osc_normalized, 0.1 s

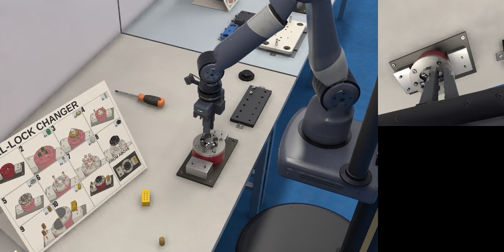R 387 170 103, 0 -1 -100, -9 -100 1, 12. Base. Camera 5 1190 1069, 30 -69 -66, -91 -40 0

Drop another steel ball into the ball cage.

[0.002, 0.012, -0.020, 0.000, 0.000, 0.000, 0.83, 0.000, 0.000, 0.000]
